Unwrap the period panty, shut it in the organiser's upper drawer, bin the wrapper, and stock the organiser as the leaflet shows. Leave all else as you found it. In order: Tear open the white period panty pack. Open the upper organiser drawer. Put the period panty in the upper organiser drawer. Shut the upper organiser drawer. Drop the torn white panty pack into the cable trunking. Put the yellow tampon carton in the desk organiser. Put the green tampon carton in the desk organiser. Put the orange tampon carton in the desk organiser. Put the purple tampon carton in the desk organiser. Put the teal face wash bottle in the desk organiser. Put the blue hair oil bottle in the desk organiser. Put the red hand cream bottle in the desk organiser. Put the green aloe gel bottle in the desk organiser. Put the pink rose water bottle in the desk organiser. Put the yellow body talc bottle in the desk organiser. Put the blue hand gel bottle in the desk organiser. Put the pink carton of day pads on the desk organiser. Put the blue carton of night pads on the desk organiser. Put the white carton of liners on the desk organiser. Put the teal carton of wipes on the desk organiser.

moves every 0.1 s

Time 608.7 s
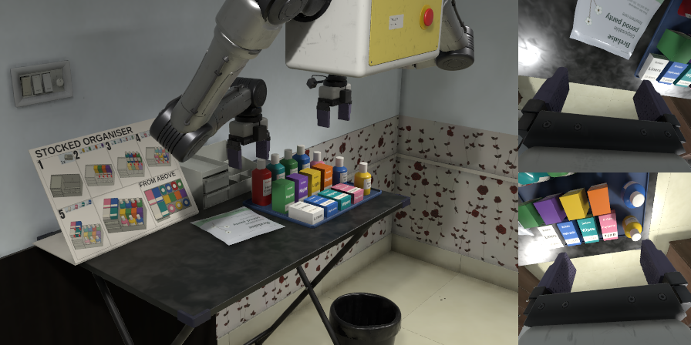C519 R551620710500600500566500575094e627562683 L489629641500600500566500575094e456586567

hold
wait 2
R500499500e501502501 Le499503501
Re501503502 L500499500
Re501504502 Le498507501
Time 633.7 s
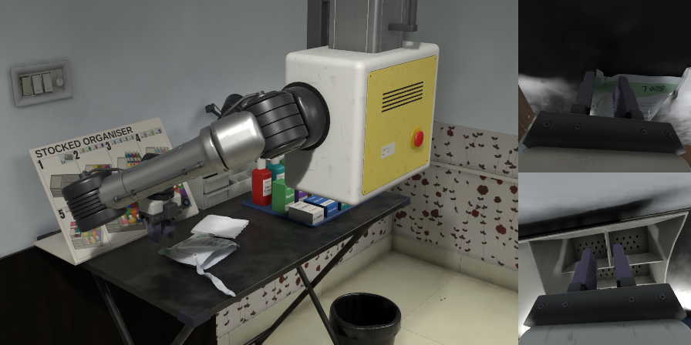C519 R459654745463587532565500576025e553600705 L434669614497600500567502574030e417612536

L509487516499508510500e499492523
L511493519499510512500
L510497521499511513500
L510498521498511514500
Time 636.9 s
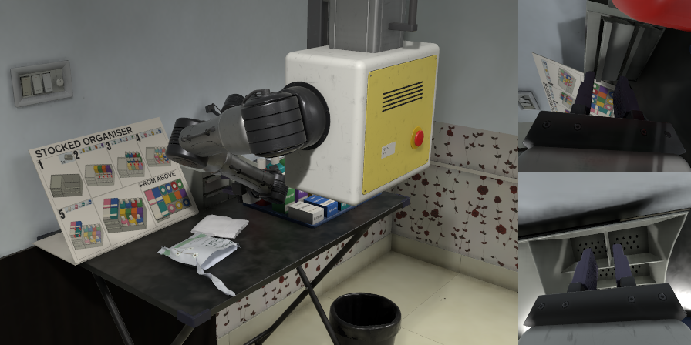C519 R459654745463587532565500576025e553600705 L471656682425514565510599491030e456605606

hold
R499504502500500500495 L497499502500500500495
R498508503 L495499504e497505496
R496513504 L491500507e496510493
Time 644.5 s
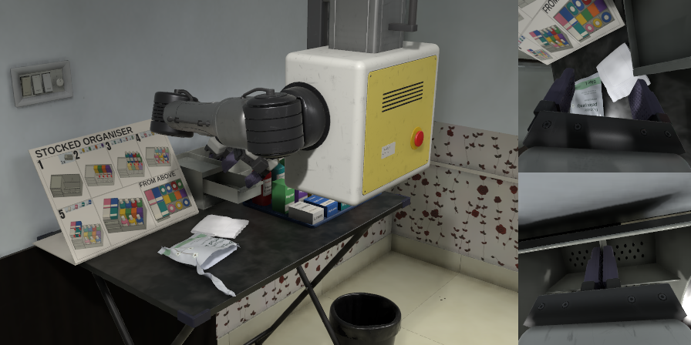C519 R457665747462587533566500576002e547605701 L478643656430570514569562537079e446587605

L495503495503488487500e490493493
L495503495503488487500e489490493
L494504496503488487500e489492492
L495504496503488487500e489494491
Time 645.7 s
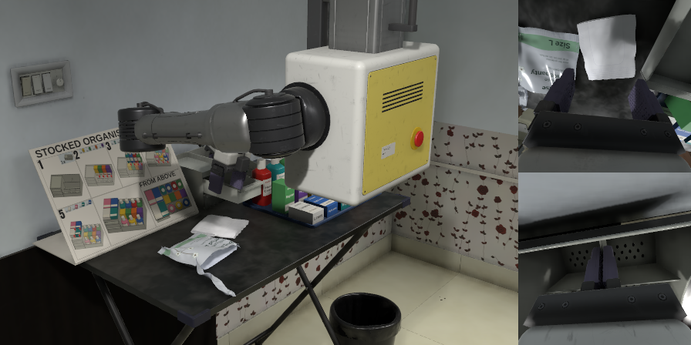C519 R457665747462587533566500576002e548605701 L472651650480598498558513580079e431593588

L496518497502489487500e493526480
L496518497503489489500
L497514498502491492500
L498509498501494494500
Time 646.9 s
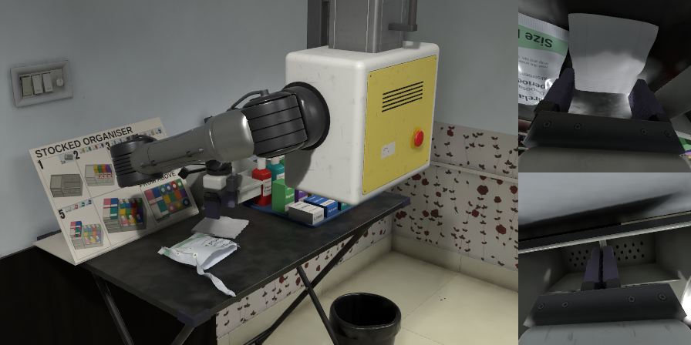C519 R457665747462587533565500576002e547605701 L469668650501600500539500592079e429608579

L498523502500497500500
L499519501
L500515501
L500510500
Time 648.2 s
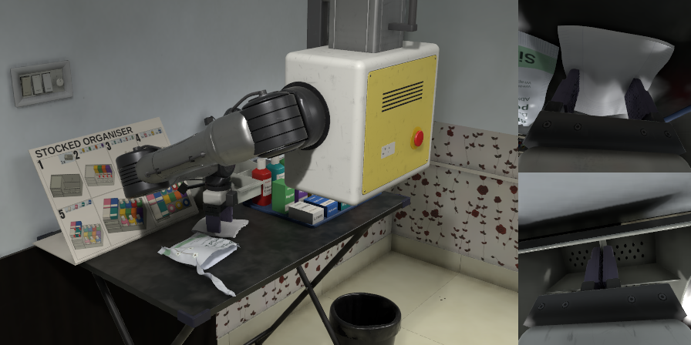C519 R457665747462587533565500576002e547605701 L468677650500600501536499593062e432613579

L500504499500500500490
L500504499499500500490
L501504499499500500490
L501504499500500500490
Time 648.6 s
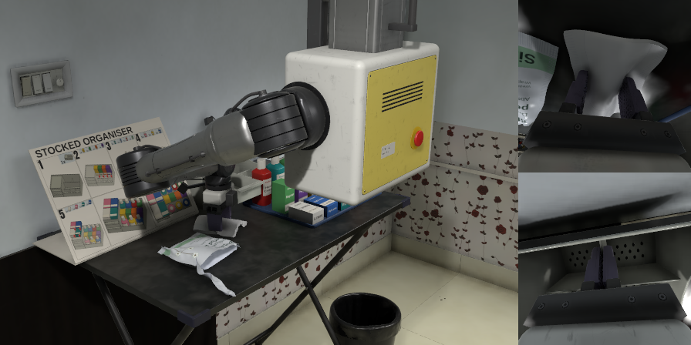C519 R457665747462587533565500576002e547605701 L468677651500600500536500593046e432613579

L500504498500500500490e499498500
L500504498500500500490
L500504498500500500490
L500504498499500500490
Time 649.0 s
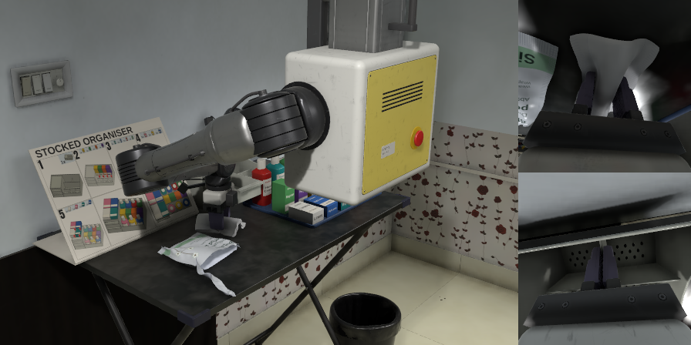C519 R457665747462587533565500576002e547605701 L468677651500600501536499593026e432612579

L500504499499500500490
L501504499500500500490
L501504498500500500491
L500504498499500500492
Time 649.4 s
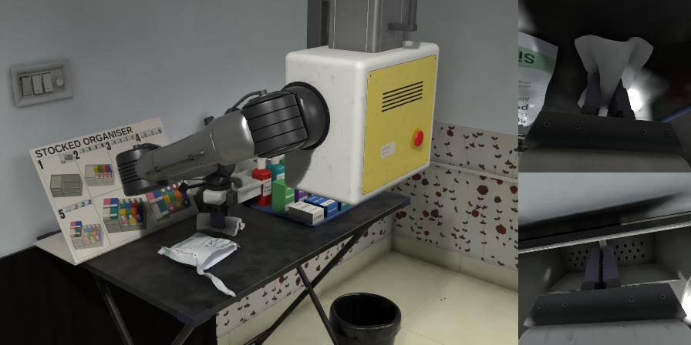C519 R457665747462587533565500576002e547605701 L468677651500600501536499593014e432612579

L500504498499500500493
L500504499500500500493
L500504499500500500494
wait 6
L500499498
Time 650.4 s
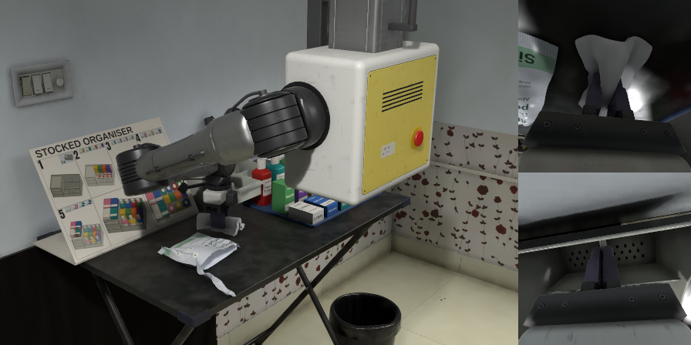C519 R457665747462587533565500576002e547605701 L468677651500600501537500593013e432612579

L500492498
L500481500
L501470501
L501463504
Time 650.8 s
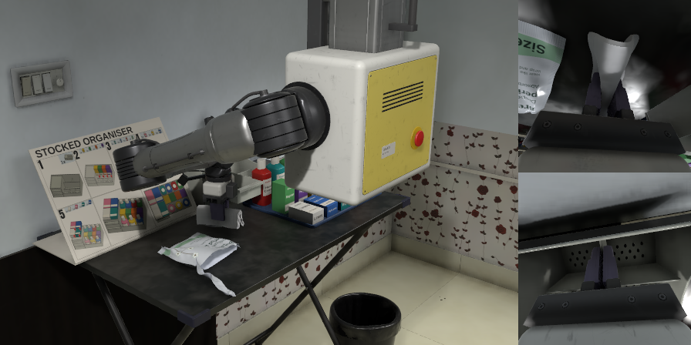C519 R457665747462587533566500575002e547605701 L468671650500600500536500593013e430609579

L501460507
L502463512500503499500e499478512
L504467518500507499500
L505475523500511500500
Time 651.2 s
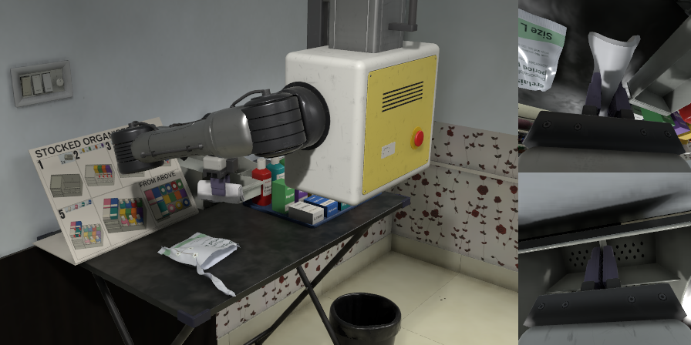C519 R457665747462587533566500576002e547605701 L469653656501600500541499591013e430600584

L506482528500513500500
L507488533500514500500
L508492537500513500500
L509497540501510501494
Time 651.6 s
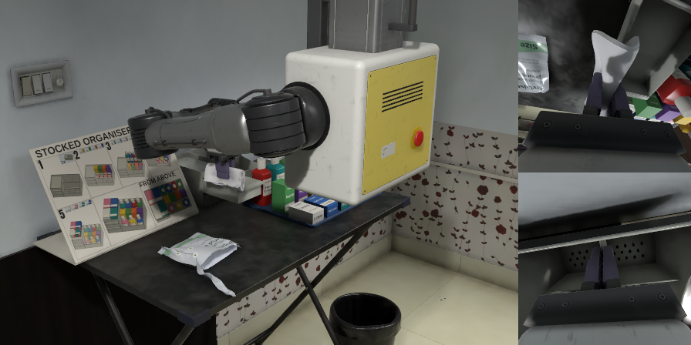C519 R457665747462587533565500576002e547605701 L472647667501600499557500582011e438596595

L509499538501507500494
L507500529501505500495
L504501519501503500500
L501501509
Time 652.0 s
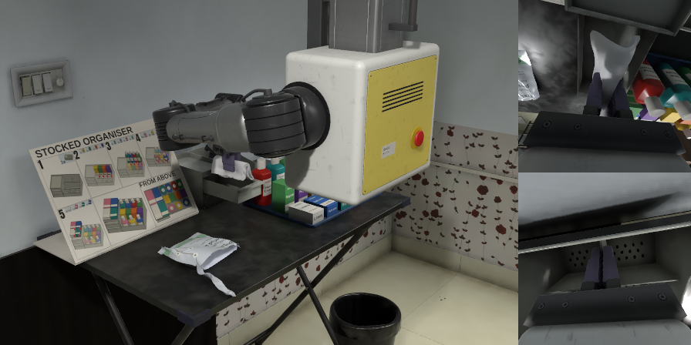C519 R457665747462587533566500576002e547605701 L475647682501600500565499576011e449594605

L500500503
hold
hold
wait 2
L500505500500501500500
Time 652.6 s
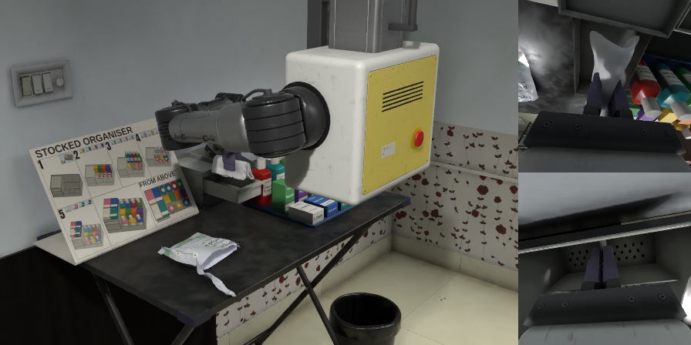C519 R457665747462587533566500576002e547605701 L476647683501600500565499576011e450594606

L500511500
L500518500e503505501
L499524500500500501500
L499526501
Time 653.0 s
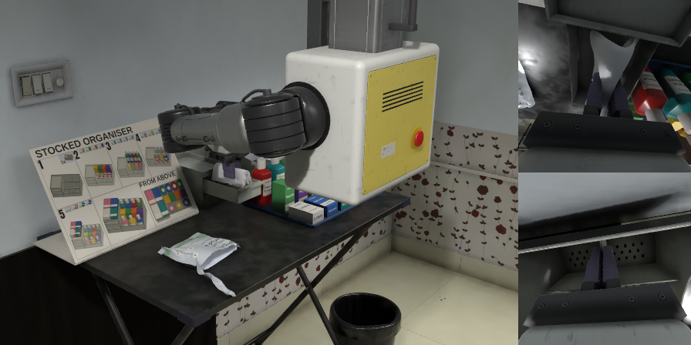C519 R457665747462587533565500576002e547605701 L475654683500600500566500575011e451597606

L498525501
L496519502
L495514504
L495509505
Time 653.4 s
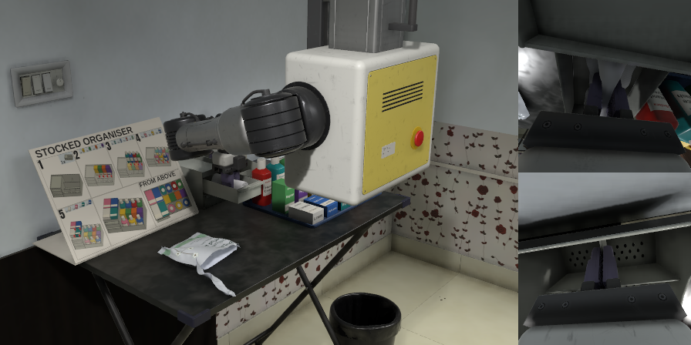C519 R457665747462587533565500576002e547605701 L474662684500600500566500576011e455601606

L496505503500500500531
L497504501
hold
hold
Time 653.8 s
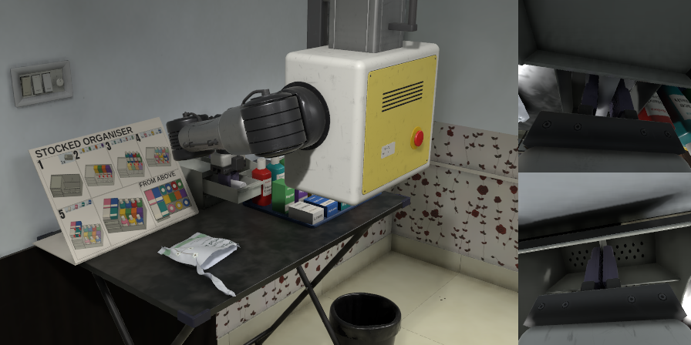C519 R457665747462587533565500576002e547605701 L473663686500600500566500575024e456601607

hold
hold
hold
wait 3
L501500499
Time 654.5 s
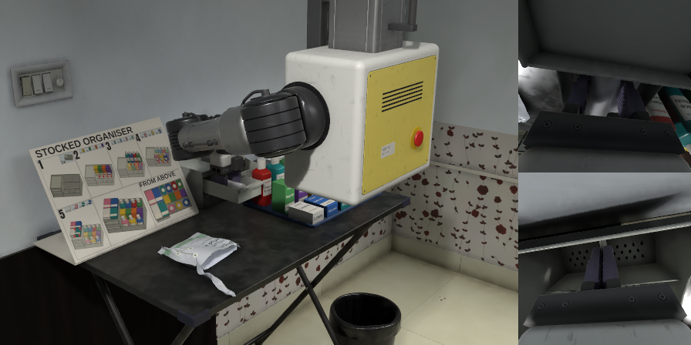C519 R457665747462587533565500576002e547605701 L472663686500600500566500575042e456601607

L501495499
L501488500
L501482500
L500478500
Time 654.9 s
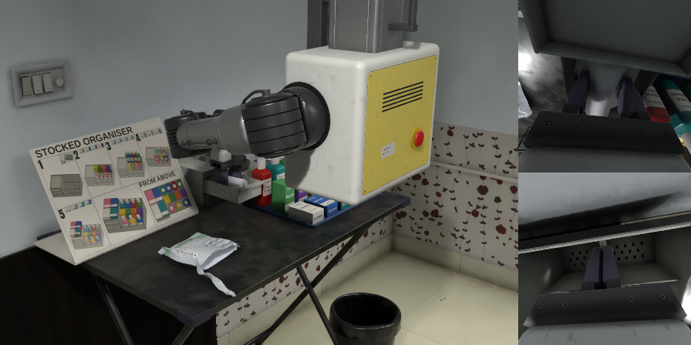C519 R457665747462587533565500576002e547605701 L473658686500600500566500575042e454599607

L500478500
L500484500
L500490500
hold
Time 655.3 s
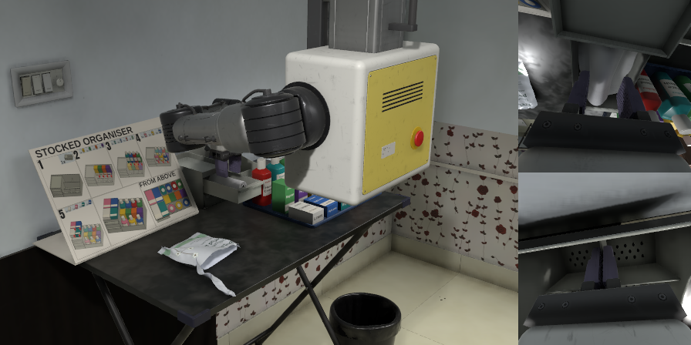C519 R457665747462587533565500576002e547605701 L473651685500600500566500575042e452596607

L500499500
hold
hold
L505500495501500502460
L511500489503500504460e489498493
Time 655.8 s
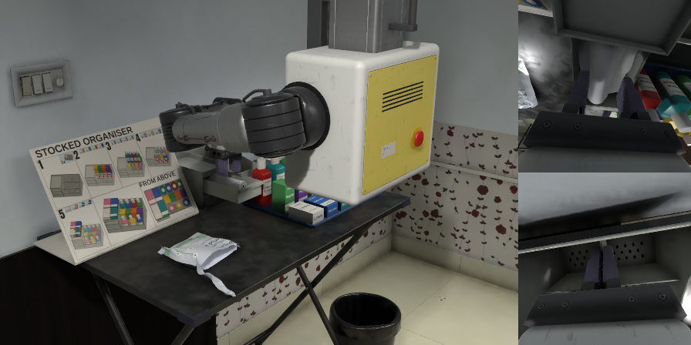C519 R457665747462587533565500576002e547605701 L474651685499600501566500575042e452596606

L519501480505500506460e484498489
L526501473507500508500e483499488
L530502469508500510461
L531503469509500511500
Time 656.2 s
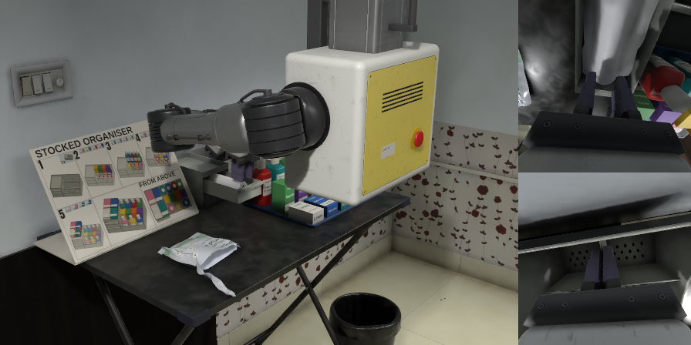C519 R457665747462587532565500576002e547605701 L484651674487598511566500575021e445595602

L526509474510500511500
L518516481510500511500
L509523489510500511500
L503526495509500511500e508510503
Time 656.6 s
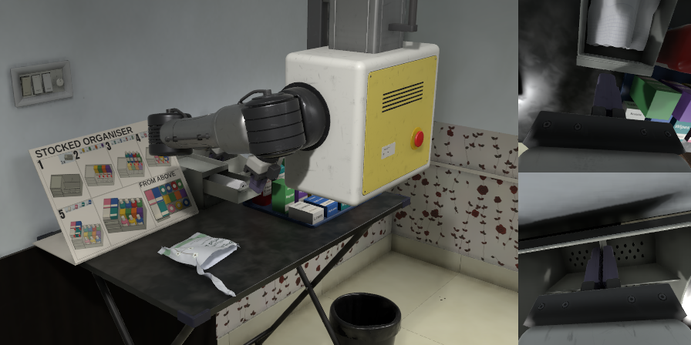C519 R457665747462587533565500576002e547605701 L492656665472593525566500575000e445599601

L501521498506500508500
L500513500504500505500
L499506500
L500502500501500501500
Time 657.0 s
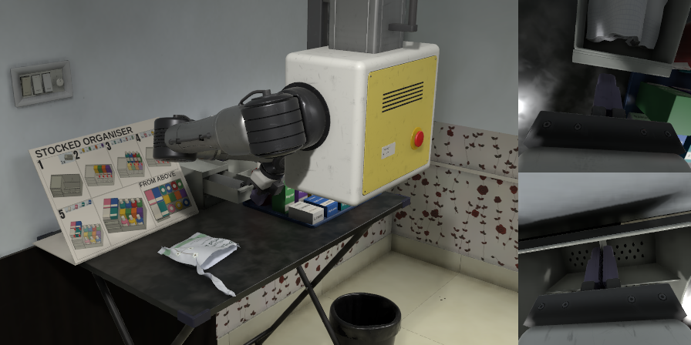C519 R457665747462587533565500576002e547605701 L492664665463587533566500575000e447601602

L500500500
hold
L499500500
L495500503
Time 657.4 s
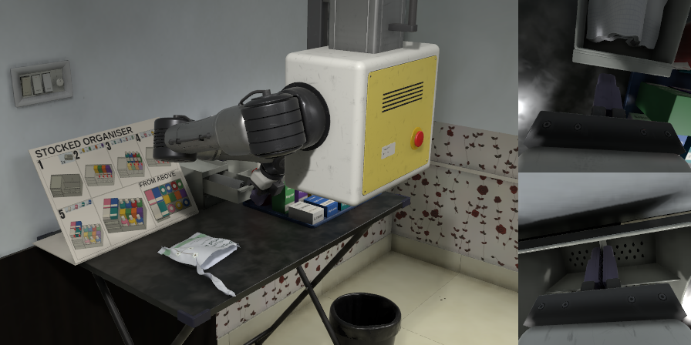C519 R457665747462587533565500576002e547605701 L492664665462587533566500575000e448601602

L490500508
L483500514
L478500519e498495500
L473500523e498493501
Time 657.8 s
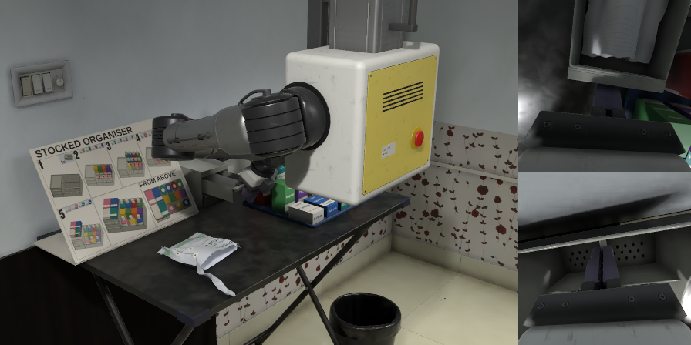C519 R457665747463587533567500575002e547605701 L485664671463587533566500575000e447600601

L470500526e499495501
L470499526e500497501
L472499524e501497501
L475500521e503498503
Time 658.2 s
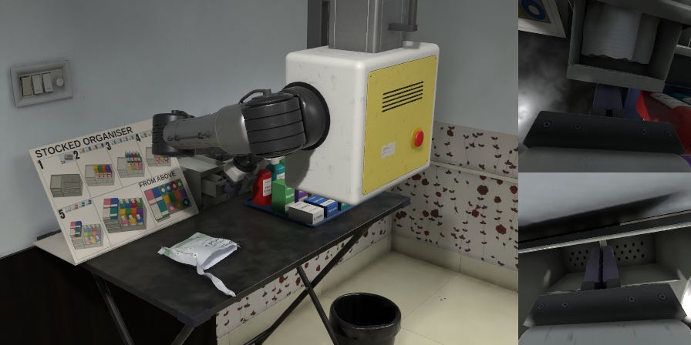C519 R457665747463587533567500575002e547605701 L473664682463587533566500575000e447599602

L479500518
L484500514
L488500510
L492500507
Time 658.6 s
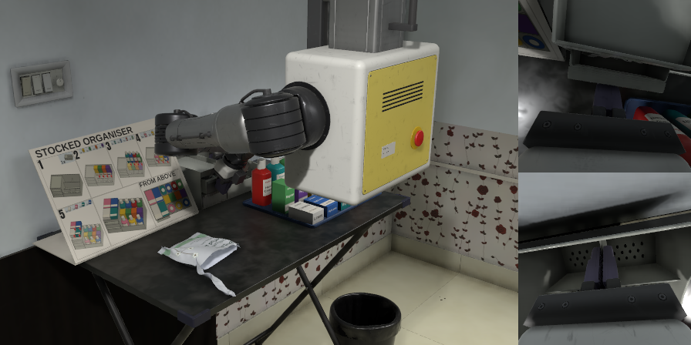C519 R457665747463587533567500575002e547605701 L467664687463587533566500575000e448599603

L495500505
L497500503
L497500503
L497500503
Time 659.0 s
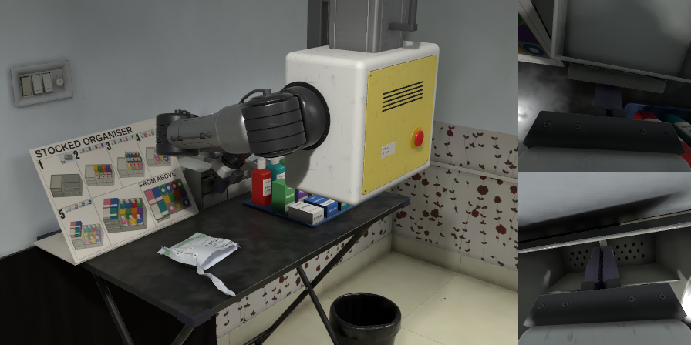C519 R457665747463587533567500575002e547605701 L465664689462587533566500575000e449599603

L497500503
L497500503
L497500502
L497500502
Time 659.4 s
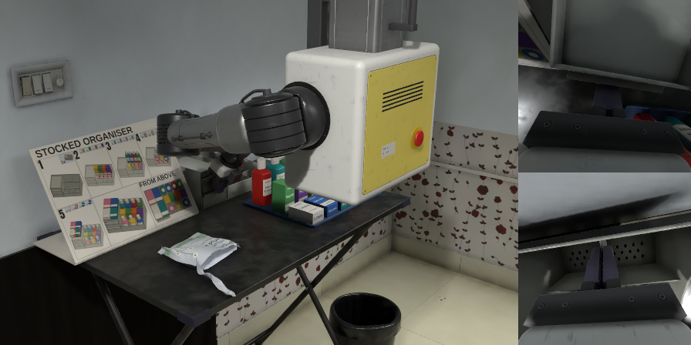C519 R457665747463587533567500575002e547605701 L463664690463587533566500575000e449599604

hold
hold
L499500501
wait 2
R500500499500497500513 L502499497
L506499492
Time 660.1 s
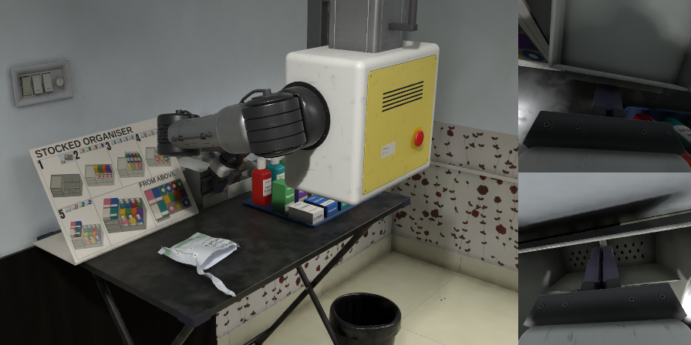C519 R457665747463587533567500575002e547605701 L463664690462587533566500575000e449599603

L510498483499500499500e490496494
R501499499 L510496474498500498540e483495488
R501495499 L502492464498500498540e474491481
R501490498 L494488456497500497540
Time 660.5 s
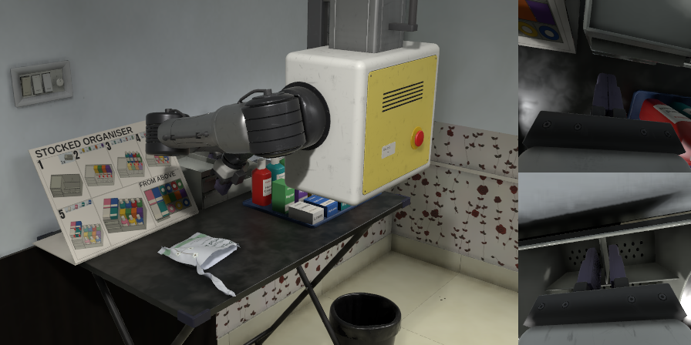C519 R457664747462587532565500576015e548604701 L466662679464588532566500575004e442597598

R502481497 L487485451496500496540
R503474495 L485485449496500495540
R503470488499501499500 L485484448496500495540e466486460
R501470479498501498535 L485484448495500495540e469484459
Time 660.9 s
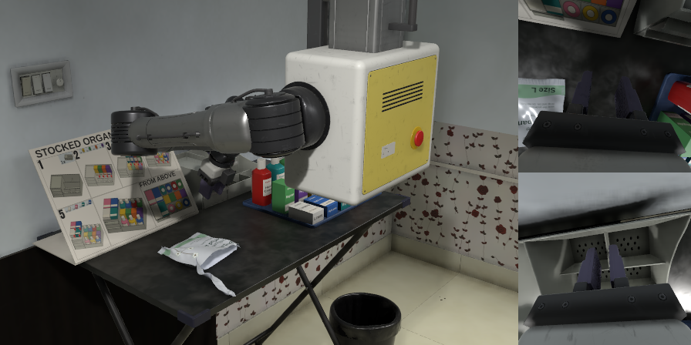C519 R458654744463587532566500575015e552600704 L460655657470591527566499575040e426591582

R498472468497500497500 L485484448495500495540e472485457
R497478459496500496500 L484484449495500495540e475487455
R495486452496500495500 L485484448495500495536e478485454
R495494448495500495500 L485484448495500496500
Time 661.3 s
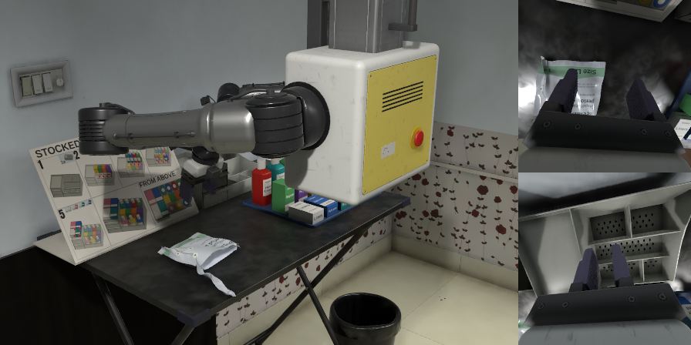C519 R457644727467590528566500575027e553596706 L454648635477595521566500575076e415585563

R494499445495501495500 L484484448496500496500
R494501444495501494500e485499495 L484484448496500495500
R494502445495500494500 L485484448495500495500
R494501446495500495500 L485484449495500495500
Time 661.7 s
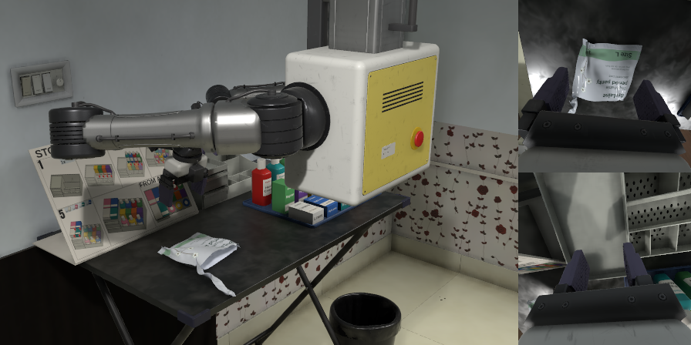C519 R455643703475594522567500575050e547596704 L447641613483597515566500575094e409580540

R495502445495501495500 L485484449496500495500e499486442
R495503445495501495500 L485484448496500495500e503484441
R495505445495500495500 L485484448495500495500
R495508446496500494500 L485484449495500495500
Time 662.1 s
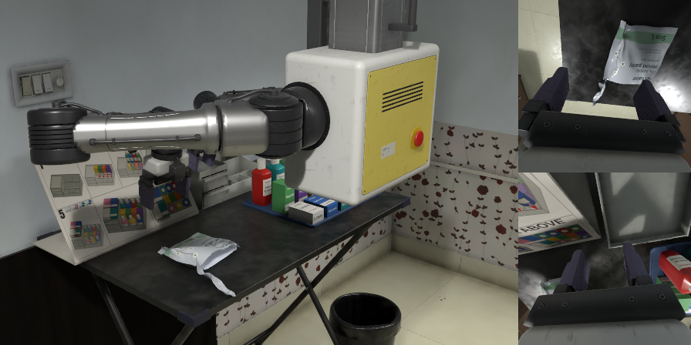C519 R452644683481597516567501574050e538599699 L441635593489599510566499575094e410574513

R495510447496500495500 L485483450496500496500
R495513448495500495500 L484484450496500496500
R495515448495501495500e475510479 L485484451496500496500
R495516448496501495500 L487486456496500496500
